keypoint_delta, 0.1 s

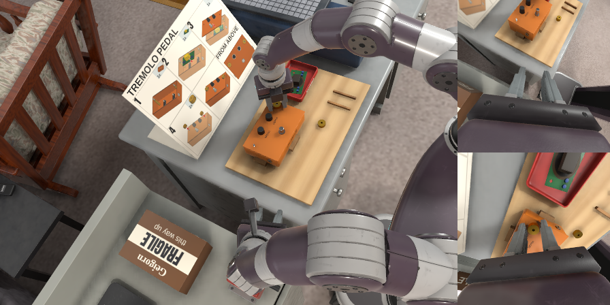R -58 996 633, 0 100 0, 99 0 15, 30. L -85 905 275, 11 73 67, 99 0 -17, 34. Base. Camera 1827, -18 88 44, 98 19 0

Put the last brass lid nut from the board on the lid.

R500500501533500495467500503 L500500500500500500500500500 B500500500
